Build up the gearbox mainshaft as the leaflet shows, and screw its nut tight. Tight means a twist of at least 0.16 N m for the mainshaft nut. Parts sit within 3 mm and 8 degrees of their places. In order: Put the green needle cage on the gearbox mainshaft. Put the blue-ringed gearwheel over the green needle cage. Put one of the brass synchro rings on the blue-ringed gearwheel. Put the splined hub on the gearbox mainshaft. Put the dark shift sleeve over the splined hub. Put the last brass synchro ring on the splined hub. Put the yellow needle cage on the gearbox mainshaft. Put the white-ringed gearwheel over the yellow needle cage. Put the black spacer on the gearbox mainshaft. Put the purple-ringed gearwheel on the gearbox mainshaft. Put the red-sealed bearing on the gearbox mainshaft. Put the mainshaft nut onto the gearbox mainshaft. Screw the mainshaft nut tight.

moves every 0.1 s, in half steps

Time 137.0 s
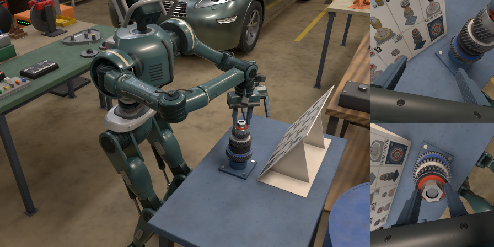C533 R554689540501600500402501478040e492645498 L576701570511571430401500484085e552686678

R500500500500388500500
R500500500500388500500
R500500500500388500500
R500500500500388500500
R500500500500388500500
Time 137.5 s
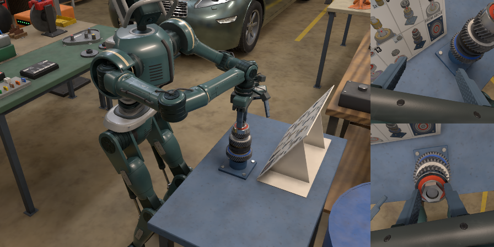C533 R554689540500600500467500406040e492645498 L576701570511571430401500484085e552686678

R500500500500388500500
R500500500500388500500
R500500500500388500500
R500500500500390500500
R500500500502390501500
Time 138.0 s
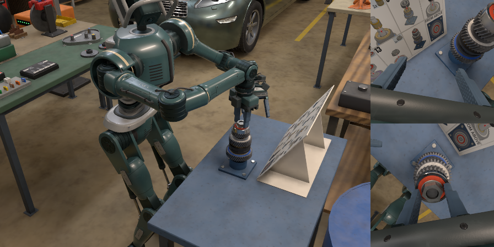C533 R554689540500600500562500421040e492644498 L576701570511571430401500484085e552686678

R500500500502388501500
R500500500500388500500
R500500500500388500500
R500498500500388500500
R500498500500388500500
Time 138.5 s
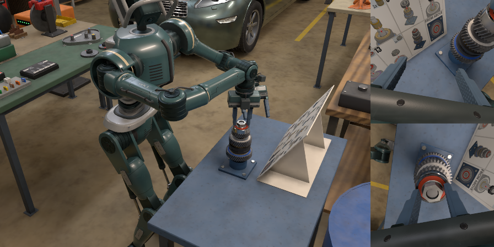C533 R554689540500600500599500510040e492644498 L576701570511571430401500484085e552686678

R500500500500388500500
R501502498500388500500
R501500498500388500500
R500500500500388500500
R500500500502388501500
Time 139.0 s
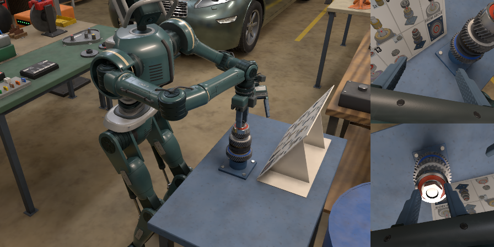C533 R554689540501600499545500589040e492643498 L576701570511571430401500484085e552686678

R500500500502396501500
R500500500500434500500
R500500500498474499500
hold
R500500500500500500478
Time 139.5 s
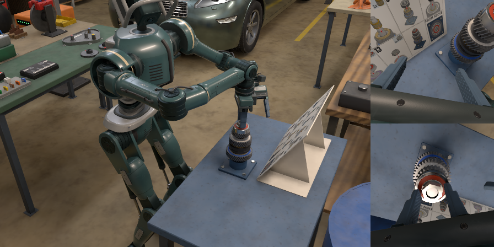C533 R554689540501600499496501600040e492643498 L576701570511571430401500484085e552686678

hold
hold
hold
hold
hold
R500500500500506500500
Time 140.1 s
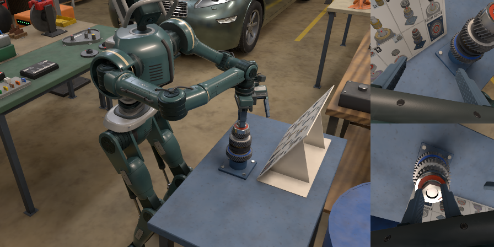C533 R554689540501600499496501600029e492643498 L576701570511571430401500484085e552686678

R500500500500542500500
R500500500500582500500
R500500500500604500500
R500500500500608500500
R500500500500608500500
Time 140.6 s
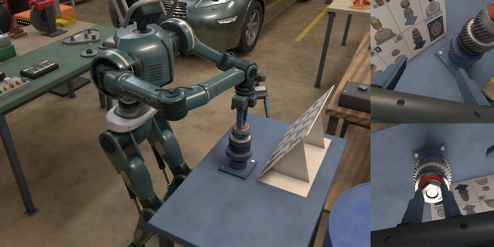C533 R554689540500600499560500580029e492643498 L576701570511571430401500484085e552686678

R500500500500606500500
R500500500500608500500
R500500500500608500500
R500500500500608500500
R500500500500608500500
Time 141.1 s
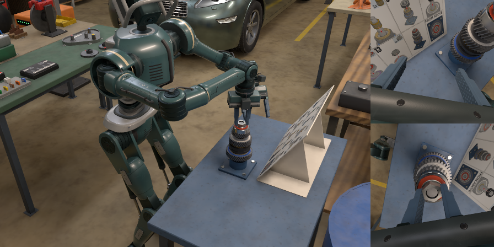C533 R554689540500600500600500496029e492644498 L576701570511571430401500484085e552686678

R500500500500608500500
R500500500500608500500
R502500501500606500500
R502500501500608500500
R502500501500608500500
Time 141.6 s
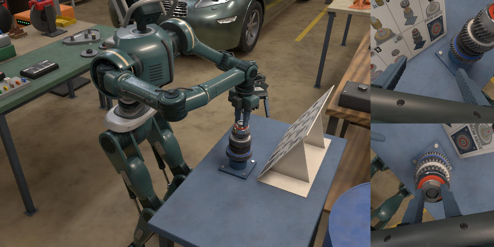C533 R554689540500600500554500416029e492644498 L576701570511571430401500484085e552686678

R502500501500608500500
R502500501500608500500
R502500501500608500500
R502500501500608500500
R502500501500604500500
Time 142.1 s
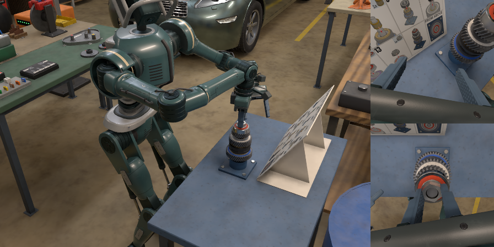C533 R554690540500600501461501408029e492645498 L576701570511571430401500484085e552686678

R502500501500588500500
R500500500500570500500
R500500500500562500500
R500500500500560500500
R500500500500558500500
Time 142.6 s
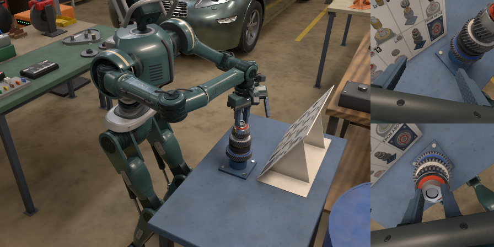C533 R554690540501600501413501452029e492645498 L576701570511571430401500484085e552686678

R500500500499554502500
R500500500499536502500
R500500500500516500500
hold
hold
R501500498500504500513
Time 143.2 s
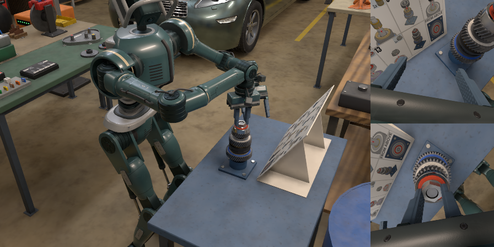C533 R554690540501600500403501474029e492645498 L576701570511571430401500484085e552686678

hold
hold
hold
R499498502500500500528
R499480502
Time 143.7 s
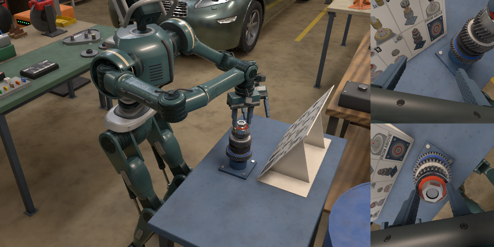C533 R554689540501600500403501476051e492645498 L576701570511571430401500484085e552686678

R497458498501500498540
R483448490506500490540
R465452476513500480540
R453470466518500474532e420520432 Le500500500
R446488465519500472500
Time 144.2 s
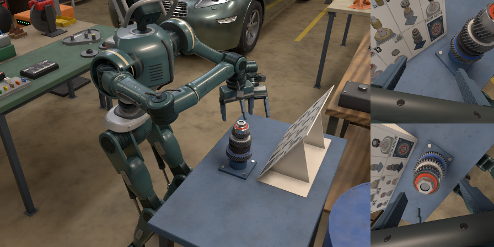C533 R548679536513599508404515476096e482644488 L576701570511571430401500484085e552686678

R446498465519500472500
R446496465520500470500
R446496465520500470500
R448496466519500472500
R460496473515500479500
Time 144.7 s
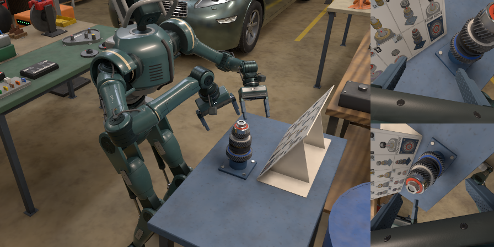C533 R534678527539589525412544482110e451652475 L576701570511571430401500484085e552686678

R474498482511500486500
R488500493
R497500498
hold
hold
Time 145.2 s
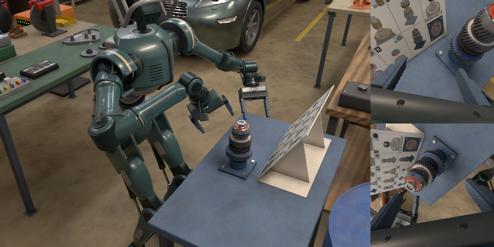C533 R531677524544585529415550484110e443653474 L576701570511571430401500484085e552686678

hold
hold
hold
hold
hold
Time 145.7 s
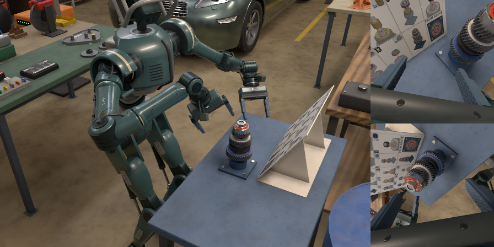C533 R531677524544585529415550484110e443653474 L576701570511571430401500484085e552686678

done
